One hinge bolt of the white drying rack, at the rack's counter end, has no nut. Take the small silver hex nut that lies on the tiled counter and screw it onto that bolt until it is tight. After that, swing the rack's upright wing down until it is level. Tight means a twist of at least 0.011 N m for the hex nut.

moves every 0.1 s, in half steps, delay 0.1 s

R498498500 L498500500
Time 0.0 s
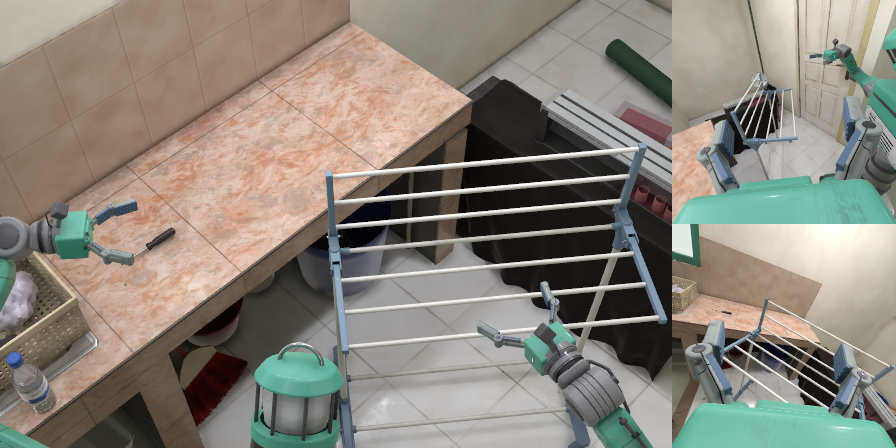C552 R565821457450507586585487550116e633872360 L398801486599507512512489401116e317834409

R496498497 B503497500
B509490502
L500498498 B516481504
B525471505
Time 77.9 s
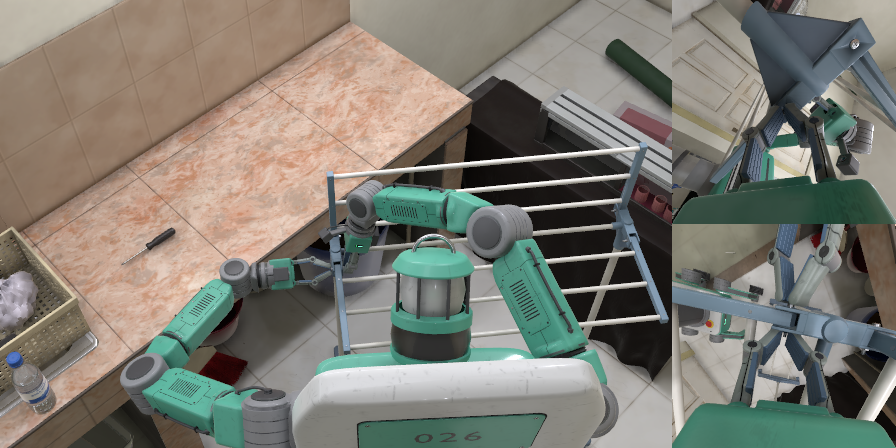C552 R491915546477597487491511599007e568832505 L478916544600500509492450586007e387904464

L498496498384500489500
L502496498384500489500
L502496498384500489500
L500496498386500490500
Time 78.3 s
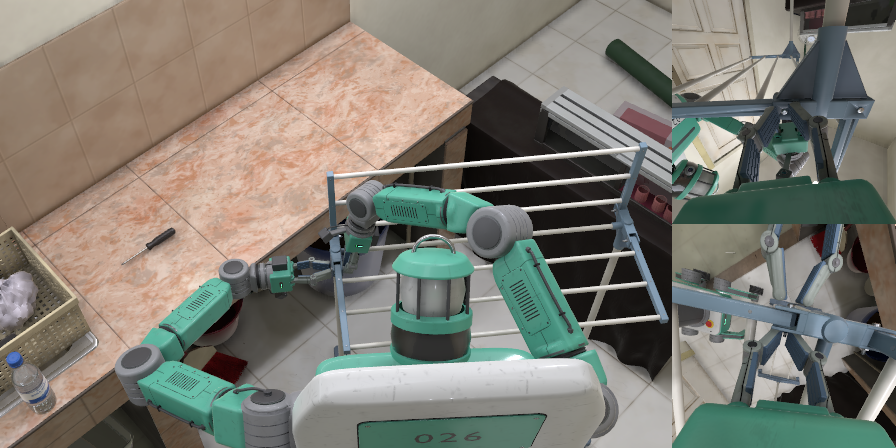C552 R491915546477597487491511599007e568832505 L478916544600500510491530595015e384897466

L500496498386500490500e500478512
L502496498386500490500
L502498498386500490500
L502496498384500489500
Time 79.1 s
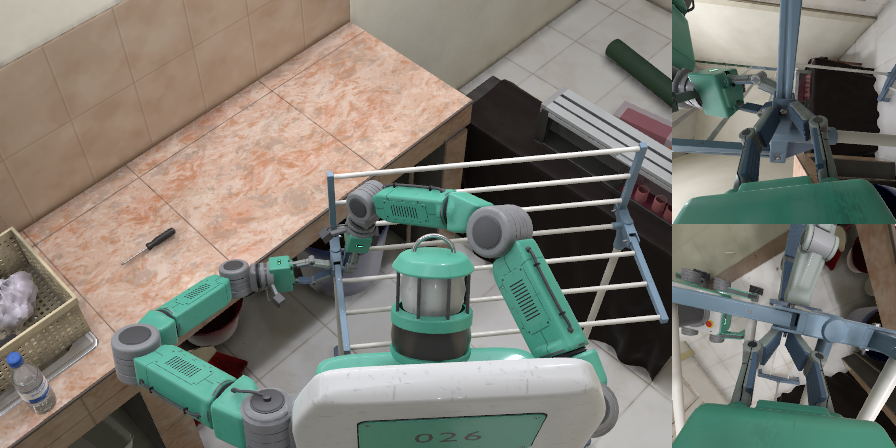C552 R491915546477597487491511599007e568832505 L478916544600500510504591460015e383885471

L502496498389502486500e507484516
L503496496405508475500
L501496496424512463500
L498496498440510452500
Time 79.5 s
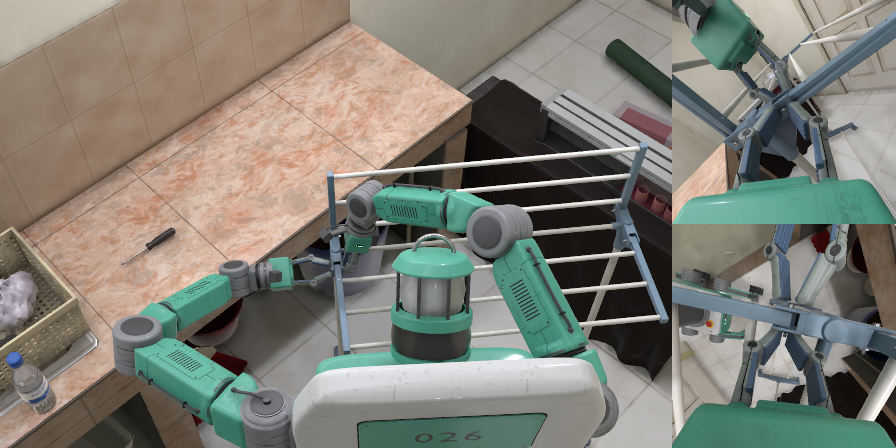C552 R491915546477597488491511599007e568832505 L478916544600495508510536407015e384882474

L498494498449506449500
L498494498453500448500
L500494498455496450500
L500496498454490452500
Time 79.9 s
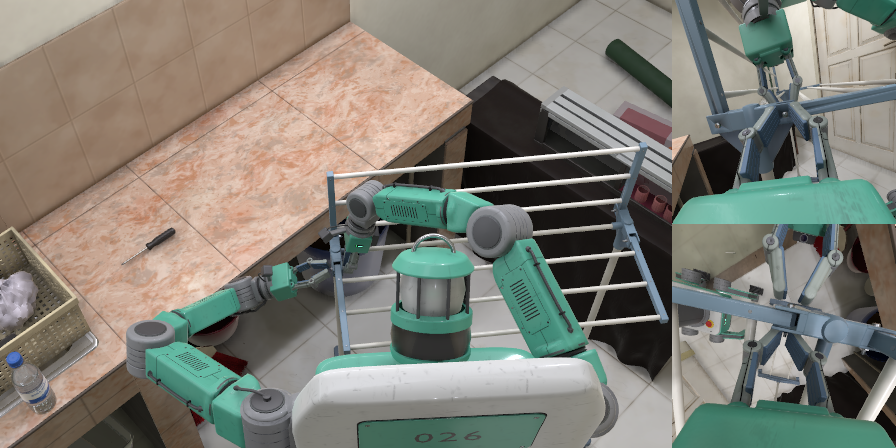C552 R491915546477597487491511599007e568832505 L477916544593464511509492401015e389891476

L500494500452488454500
L500496500451484458500
L500498498452482462500e496540467
L503500496452480464500
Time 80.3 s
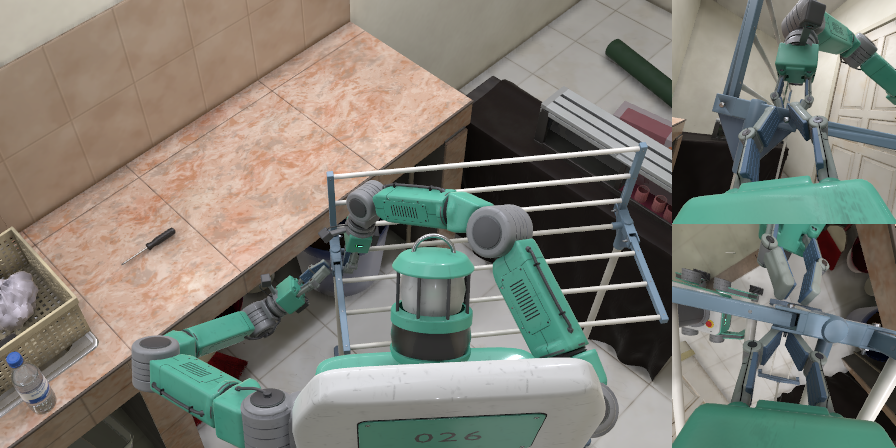C552 R491915546477597487491511599007e568832505 L477915545575444535509456411015e389900472

L503500496451478468500
L502500498451478472500
L500498498450478476500
L503498496449478480500
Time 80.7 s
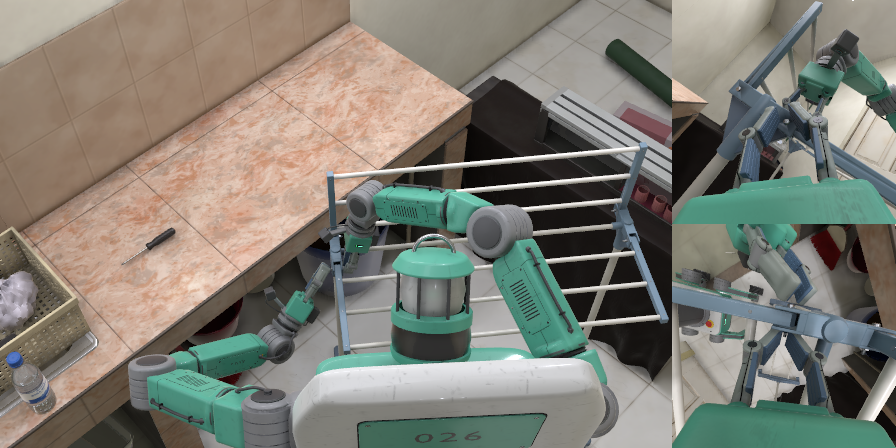C552 R491915546477597487491511599007e568832505 L477916544551448568506423437015e387906463

L503498496448478484500
L503498496448480486500
L502498498447484490500
L502498498447486492500
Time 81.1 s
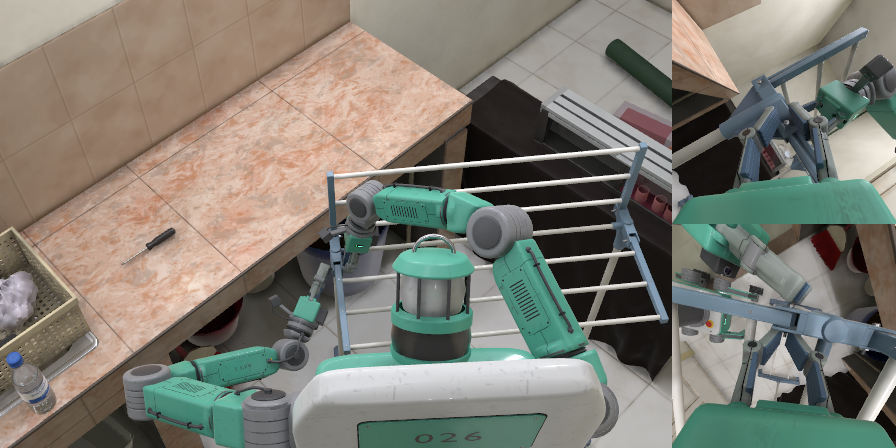C552 R491915546477597487491511599007e568832505 L477916544536469588503406466015e386907460

L502498498448488494500
L502498498448492494500
L500496498450496496500
L503496496468498498500
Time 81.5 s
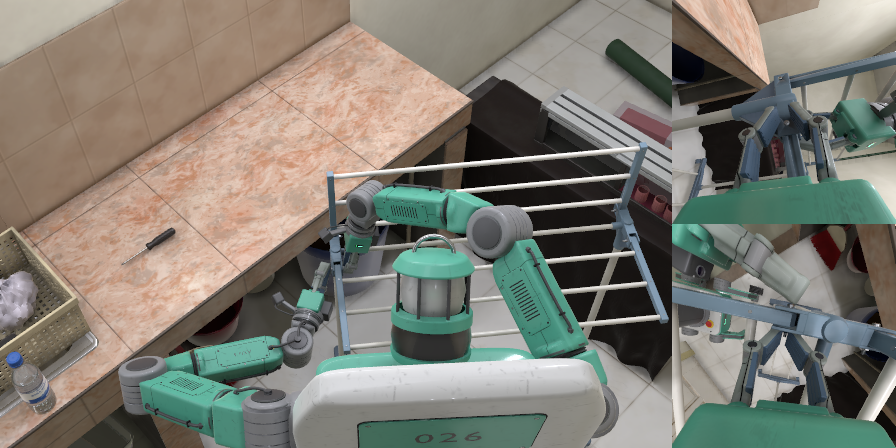C552 R491915546477597487491511599007e568832505 L477916544528503596499400503015e384902463

L505498497
hold
hold
hold
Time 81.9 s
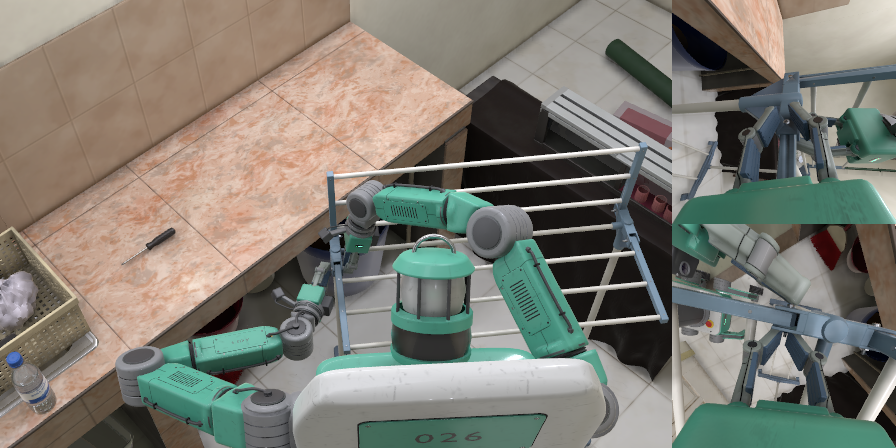C552 R491915546477597487491511599007e568832505 L477916544527516595498401517015e384898465

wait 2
L504498501498500500500
L506498501e502506500
L506496499
L506496499500500500492
L504496499
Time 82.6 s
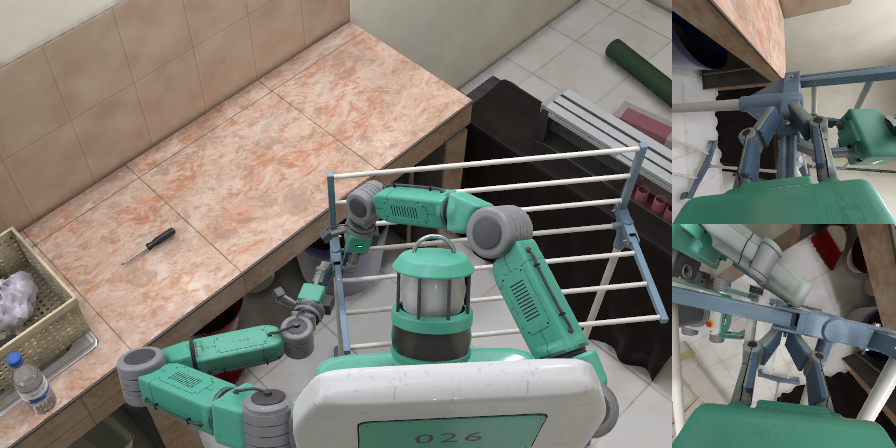C552 R491915546477597487491511599007e568832505 L478916544527517595498402518015e385899465

hold
hold
L503498496502500500500
L503496496510500502500
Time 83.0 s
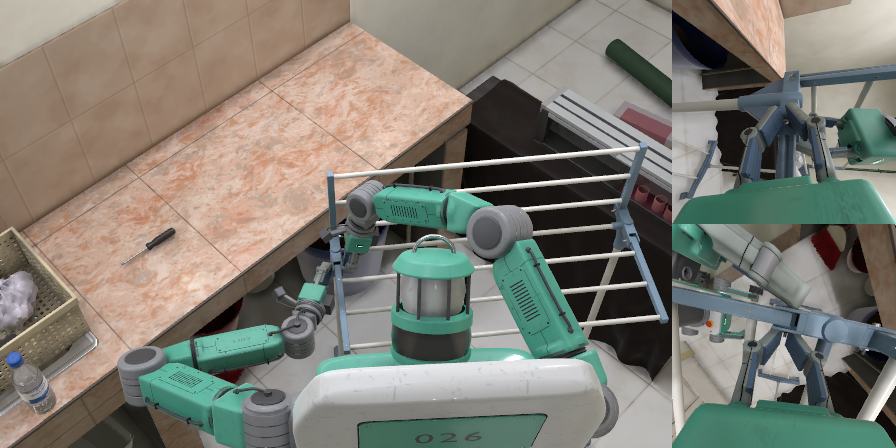C552 R491915546477597487491511599007e568832505 L478916544527517595498402518008e385899465

L503496495520500502497
L503498496530500502500
L503498496536502503500
L503498495540500506500
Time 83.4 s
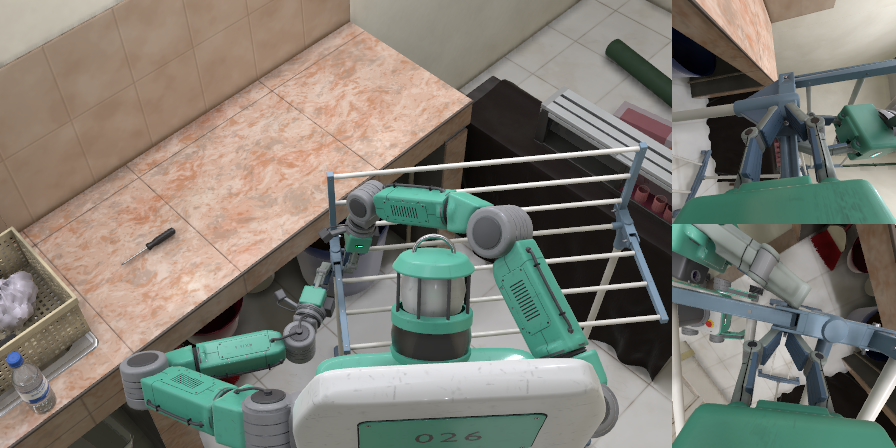C552 R491915546477597487491511599007e568832505 L478916545526501597499400502005e386904463

L506498491540498504500
L505498493540490502506e529548496
L507498493541482500500e542558502
L507498493527486499500
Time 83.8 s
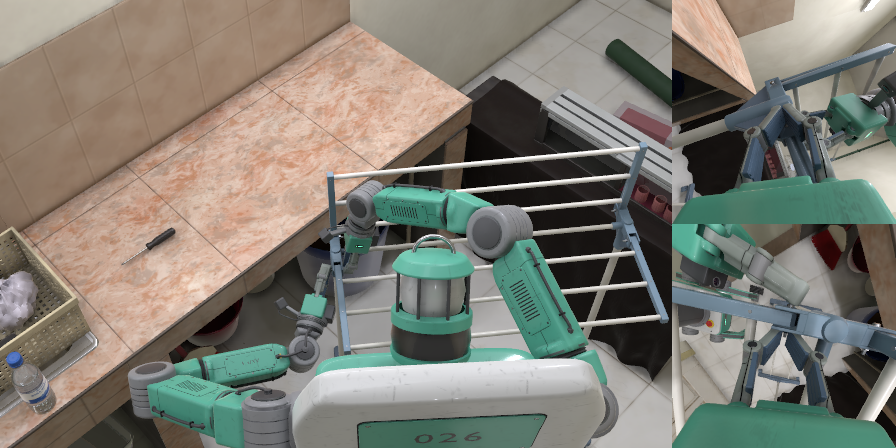C552 R491915545477597487491511599007e568832505 L478916544523478595502403477000e389910462

hold
hold
R503496496500500500500 L502496498500500500500
hold
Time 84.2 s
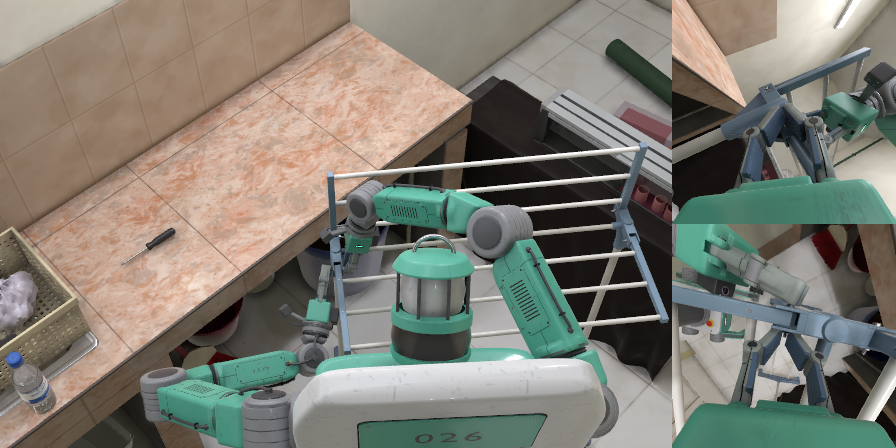C552 R491915545478597487491511599007e568832505 L478917544517467593503406466002e393915463

hold
hold
hold
L502496498500500500513
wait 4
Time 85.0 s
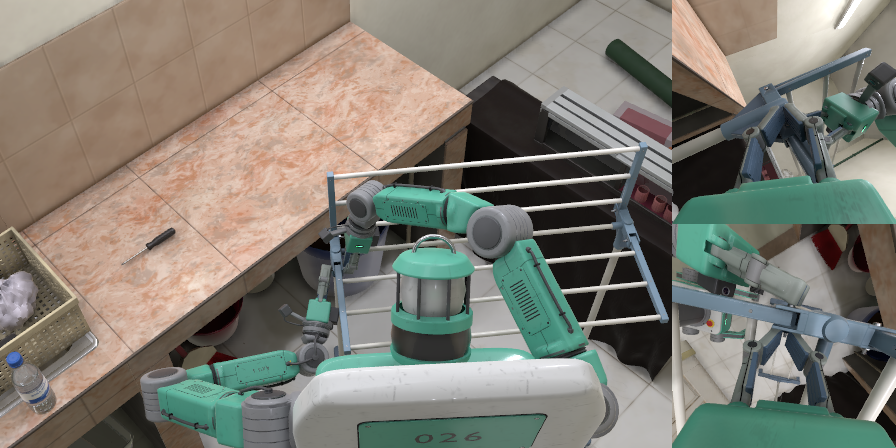C552 R491915545478597487491511599007e568832505 L478917544516467593503406466006e393915463

hold
hold
L503498495504500501500
L504498493508498500500
L505498493510496500500
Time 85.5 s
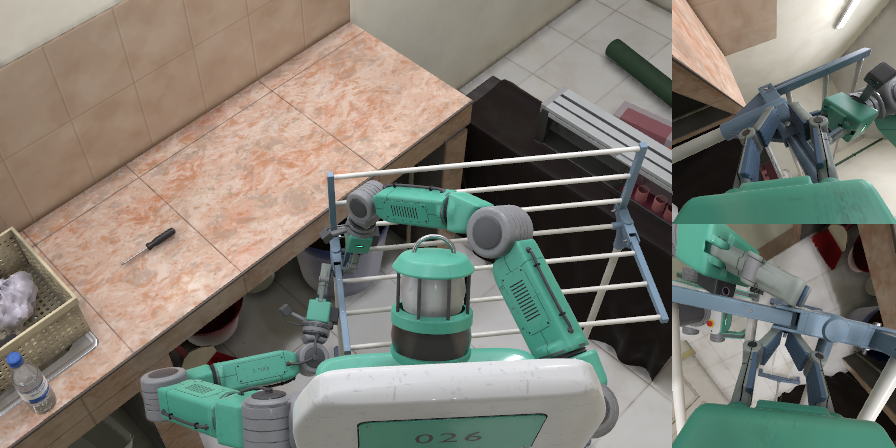C552 R491915545478597487491511599007e568832505 L478917544516466593503406465015e393915463

L505496495510496500500
L503496496506496499500
L502496498
L504496501
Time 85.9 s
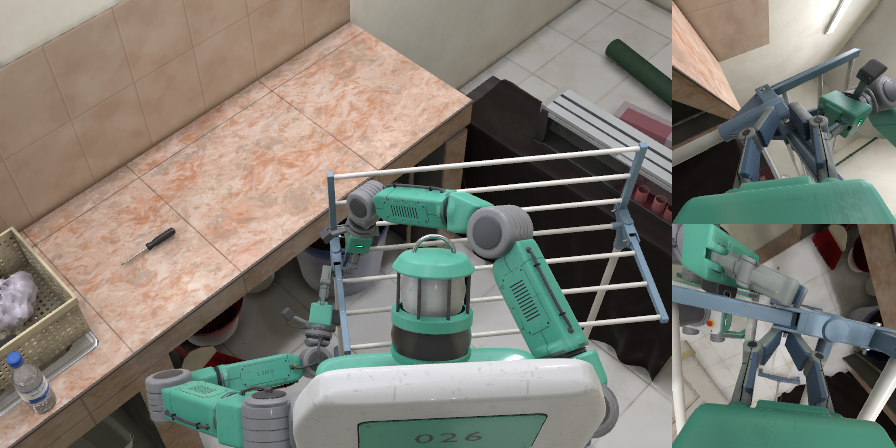C552 R491915545478597487491511599007e568832505 L479917543514461591504409460015e395918463

L506496499502500500492
L506496499
hold
hold
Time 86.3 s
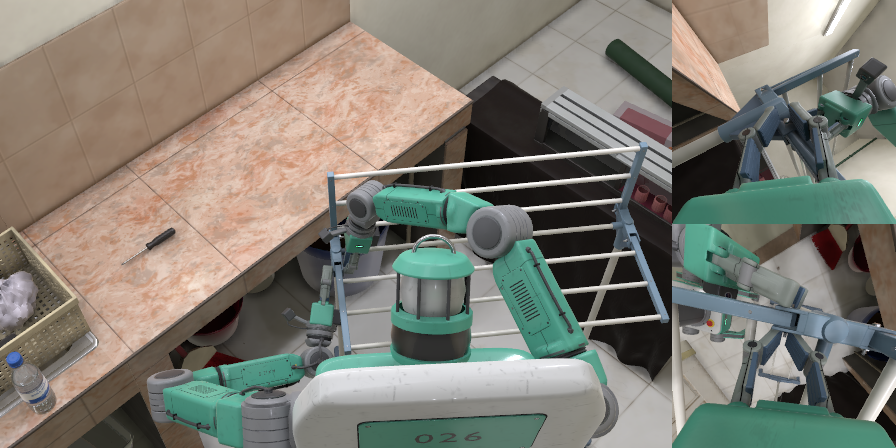C552 R491915545478597487491511599007e568832505 L479917543513460591504409459009e396918463

hold
L505498497506498499497
L505498497516496499500
L504498499526496501500
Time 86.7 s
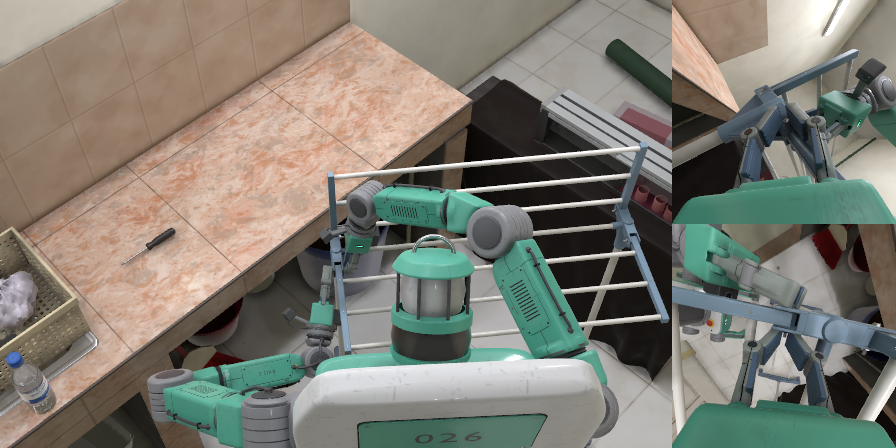C552 R491915545478597487491511599007e568832505 L479917543512457589504410456008e398919464

L504498499535496501500
L504498499538498501500
L504498499540498504500
L504498499540500506500
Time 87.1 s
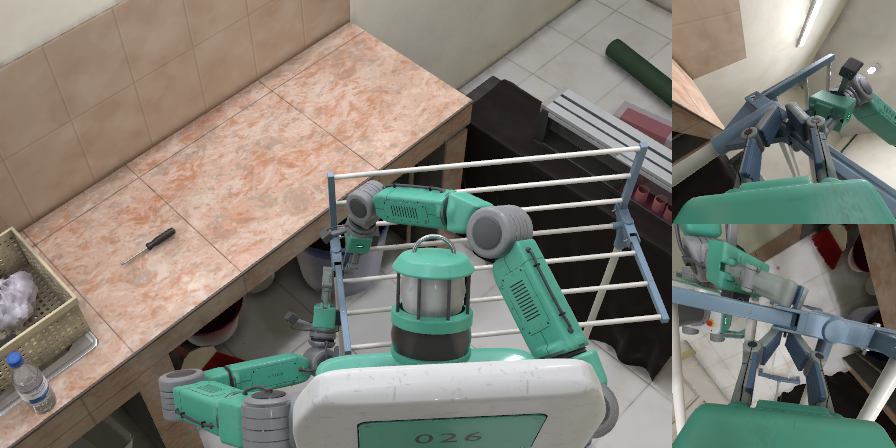C552 R491915545478597487491511599007e568832505 L479917543510439578505422438008e402922466

L504498499540500506500
L504498499540500504500
L504498499540500504500
L504498499538500505500
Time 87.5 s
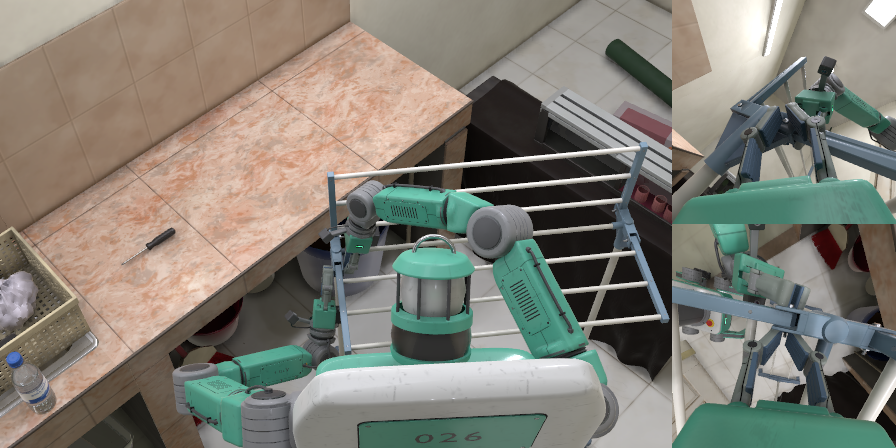C552 R491915545478597487491511599007e568832505 L479917543512419557508443418008e409924471

L504498501538500505500
L504498501540500504500
L504498501540500504500
L504498499534500505500
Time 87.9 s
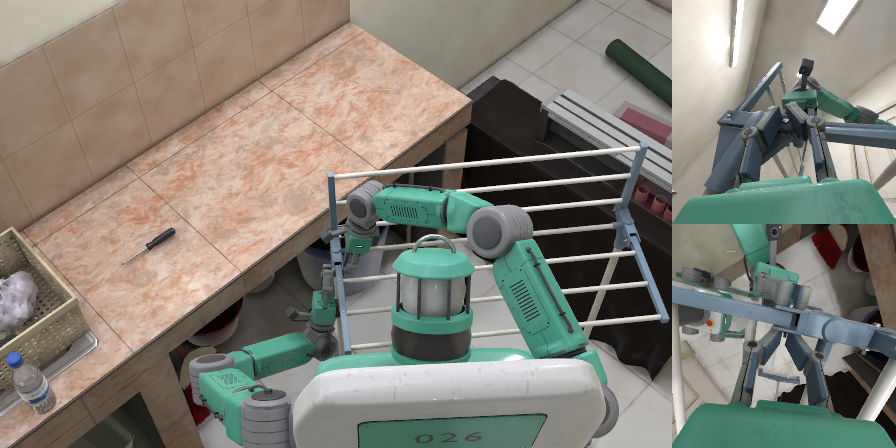C552 R491915545478597487491511599007e568832505 L479917544514406532509469405008e417925477

L504498499527500505500
L504498499518500503500
hold
hold
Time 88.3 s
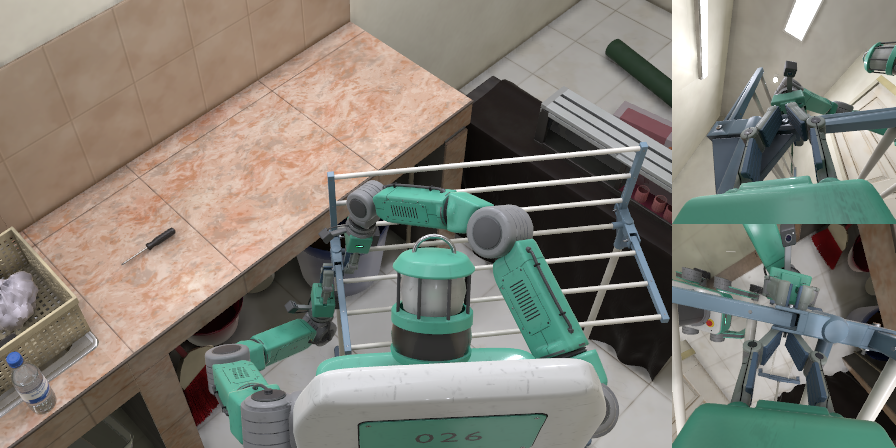C552 R491915545478597487491511599007e568832505 L479917544516402512509489401008e425924482

hold
hold
L502496498500500500500
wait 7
L502496498500500500506
hold
hold
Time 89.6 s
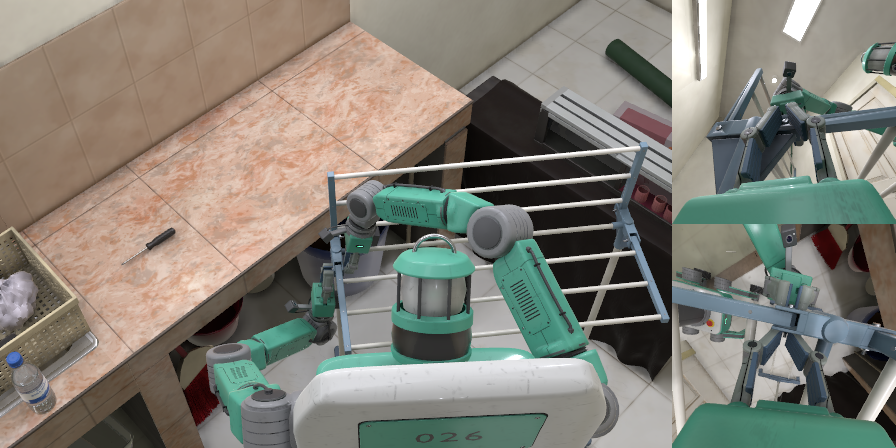C552 R491915545478597487491511599007e568832505 L479917544516402512509490401008e425924482

hold
hold
L501496496490500500500
L501498496476500499500
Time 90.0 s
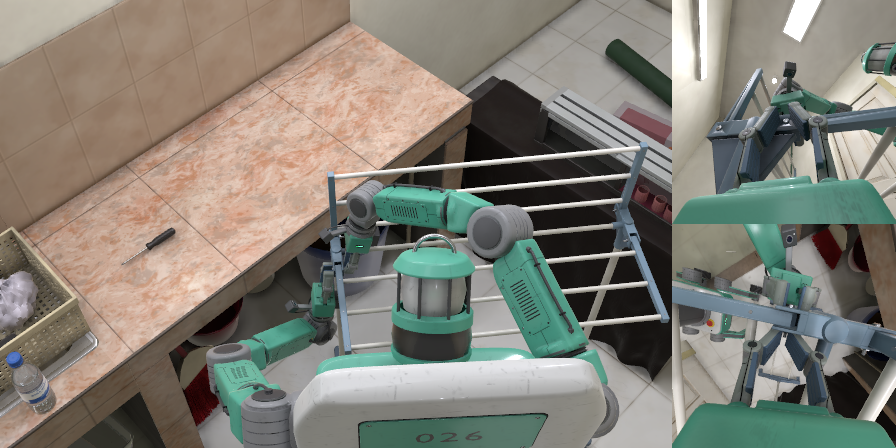C552 R491915545478597487491511599007e568832505 L479917544516402512509490401014e425924482

L501498496462500499500
L499498496452500497500
L499496496446500495500
L499496496446500495500
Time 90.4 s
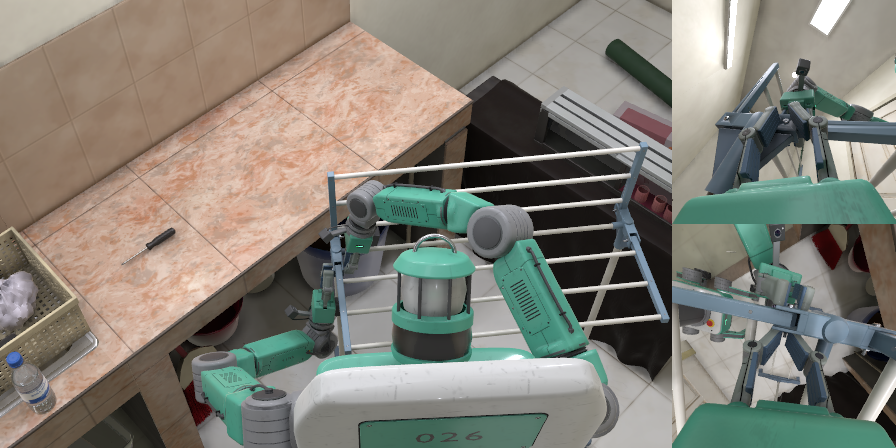C552 R491915545478597487491511599007e568832505 L479917544514408536509465407014e416924476

L500496498446500495500
L502496498446500495500
L503496496446500495500
L501496496446502495500
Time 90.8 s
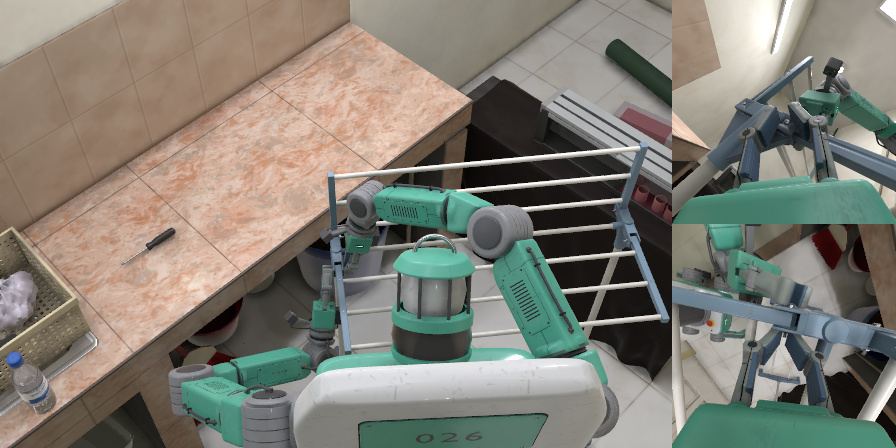C552 R491915545478597487491511599007e568832505 L479917544511429569507431428014e405923468

L500494498451504499500
L502494498461508500500
L504496499477506502500
hold
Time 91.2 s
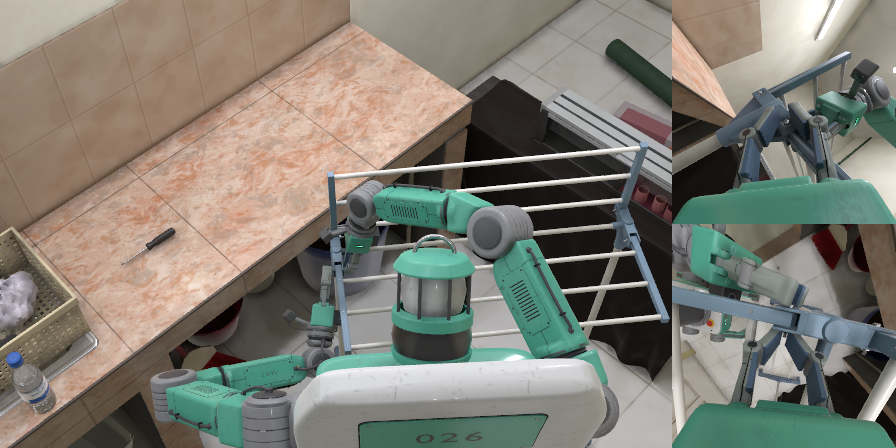C552 R491915545478597487491511599007e568832505 L479917543512457589504410456014e397918464

L504496499
L504496499500500500492
hold
hold
hold
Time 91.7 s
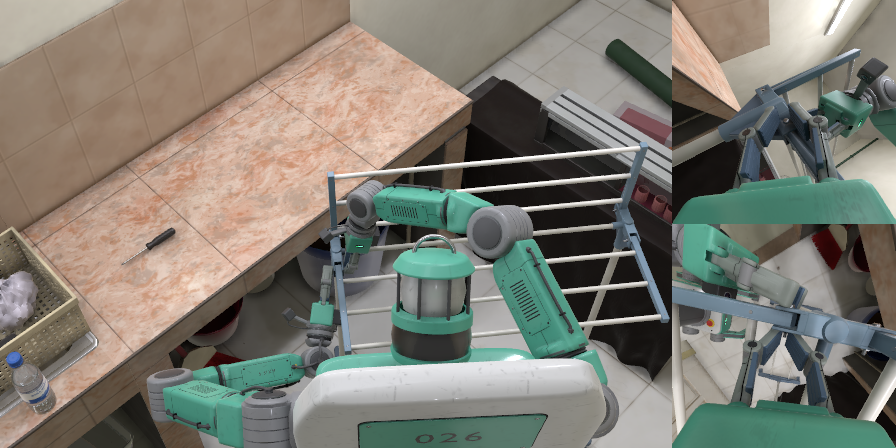C552 R491915545478597487491511599007e568832505 L479917543513461591504409460014e396918464

hold
hold
L504498499502500500500
L504498499510498500500
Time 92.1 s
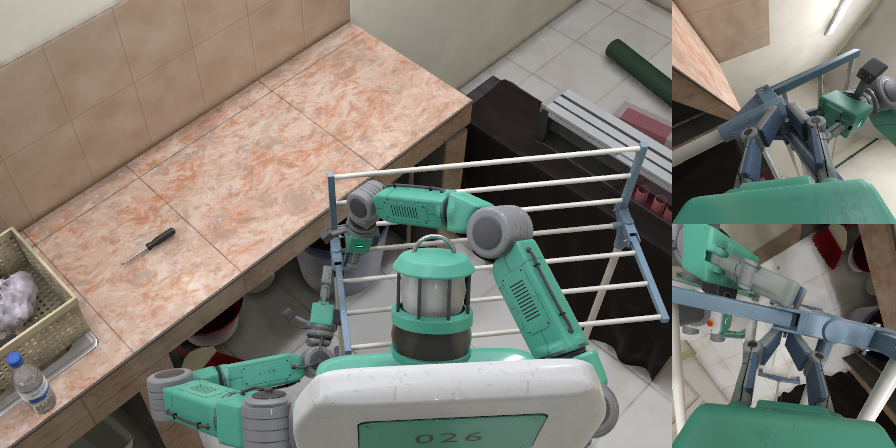C552 R491915545478597487491511599007e568832505 L479917543513461591504409460008e396918464

L504498499518496500500
L504498499529496500500
L504498499535496501500
L504498499538498501500
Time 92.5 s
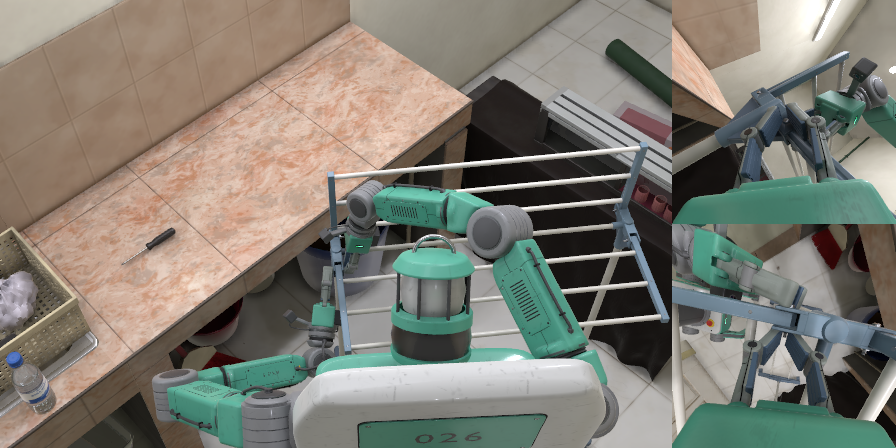C552 R491915545478597487491511599007e568832505 L479917543511450586505414449008e399920465

L504498499540498504500
L504498499542500506500
L504498499542500506500
L504498499540500504500
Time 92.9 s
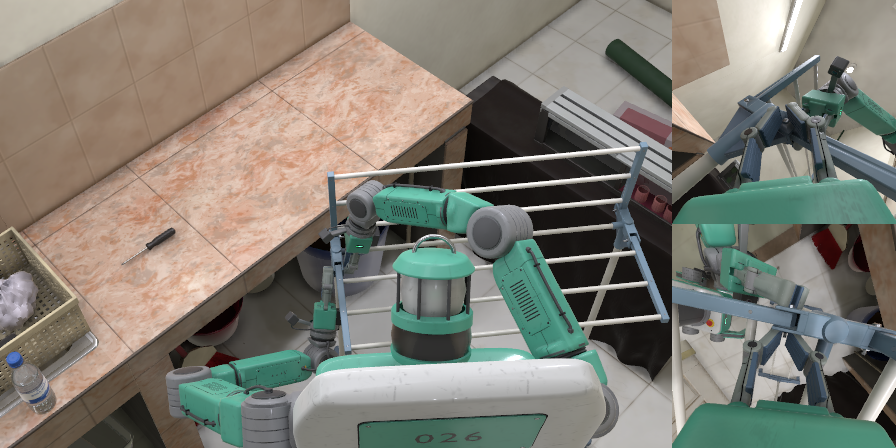C552 R491915545478597487491511599007e568832505 L479917543511428568507432427008e405923469

L504498499540500504500
L504498499540500504500
L504498499540500506500
L504498499540500506500
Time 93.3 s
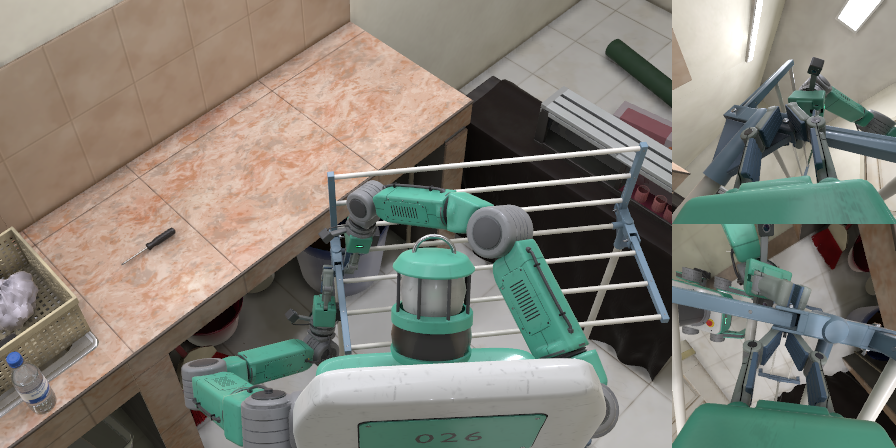C552 R491915545478597487491511599007e568832505 L479917544513410541509459409008e415925476

L504498499540500506500
L504498499534500505500
L504498499528500503500
L504498499516502503500
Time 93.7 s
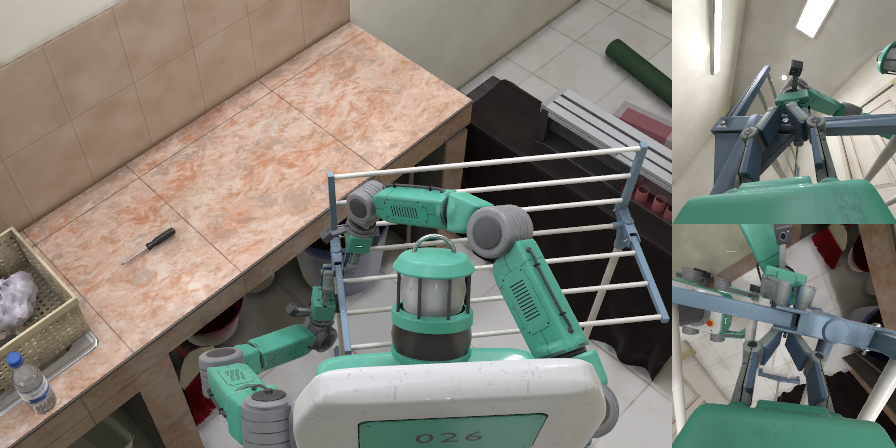C552 R491915545478597487491511599007e568832505 L479917544515403519510482402008e422924481

L504498499508500502500
hold
hold
hold
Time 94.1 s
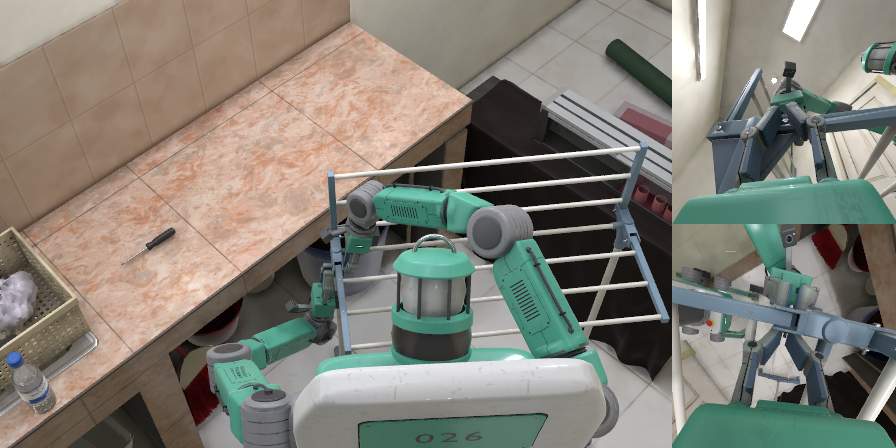C552 R491915545478597487491511599007e568832505 L479917544516402511510490401008e425924483

L502496498500500500500
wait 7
L502496498500500500506
hold
hold
hold
hold
hold
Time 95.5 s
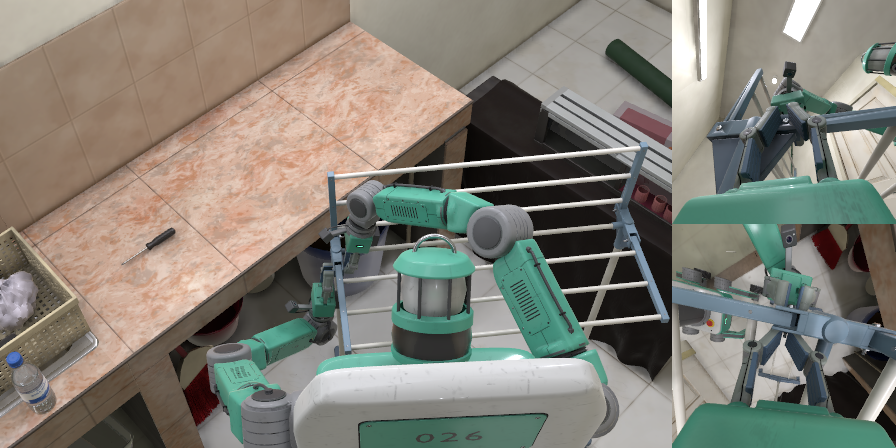C552 R491915545478597487491511599007e568832505 L479917544516402512510490401015e425924482

hold
L501496496487500502500
L501498496474500499500
L501498496460500496500
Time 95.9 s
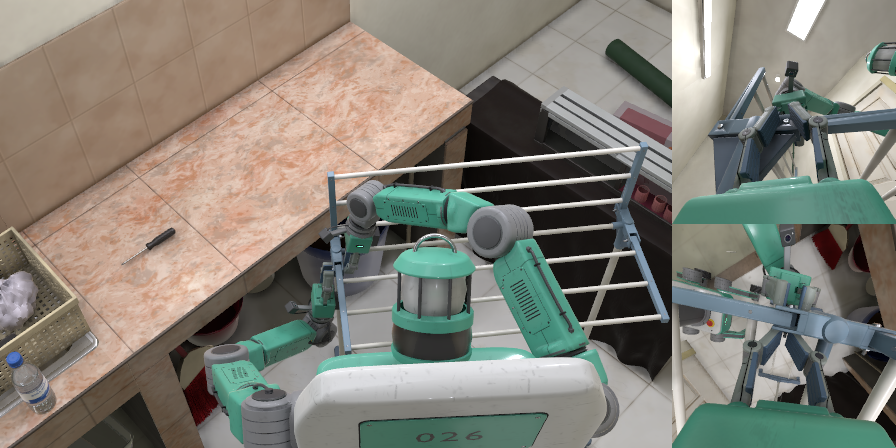C552 R491915545478597487491511599007e568832505 L479917544516403518510484402015e424924482

L501498496452500497500
L499496496446500495500
L499496496444500495500
L501494496446500495500
